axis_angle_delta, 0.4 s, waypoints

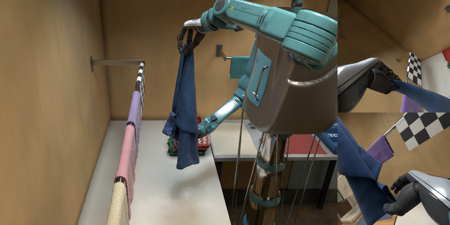R 392 50 276, 10 97 -22, 98 -6 19, 42, tips 15 18 124, 21 75 125, 4 75 126. L 406 127 713, 33 -16 -93, -56 76 -33, 0, tips 13 -42 124, 26 -47 125, 4 -52 126. Base. Camera 453 1142 986, 1 -89 -45, -100 -1 0

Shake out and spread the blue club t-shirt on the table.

right position: 0.3 1.8 -0.5; rotation: -0.85 0.23 -0.48 0.1; gripper: 4.2; thumb: 0.0 0.0 0.0; index: 0.0 0.0 0.0; middle: 0.0 0.0 0.0
left position: 0.0 0.0 0.0; thumb: 0.4 -2.1 -0.9; index: -0.6 1.1 -0.5; middle: 0.1 0.9 -0.4
base: 0.0 0.0 0.0
